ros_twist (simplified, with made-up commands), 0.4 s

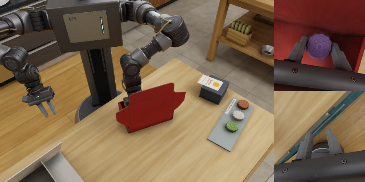R 516 -212 110, 33 21 -92, 5 -98 -21, 30. L 570 197 42, 39 8 -92, 20 -98 0, 52. Base. Camera 1230 106 938, -68 9 -73, 16 99 -3

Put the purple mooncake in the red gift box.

right_twist: {linear: {x: 0.000, y: 0.000, z: 0.000}, angular: {x: 0.00, y: 0.00, z: 0.00}}
right_gripper: {position: 0.030}
left_twist: {linear: {x: 0.000, y: 0.000, z: -0.037}, angular: {x: 0.00, y: 0.00, z: 0.00}}
left_gripper: {position: 0.049}
cmd_vel: {linear: {x: 0.000, y: 0.000}, angular: {z: 0.000}}
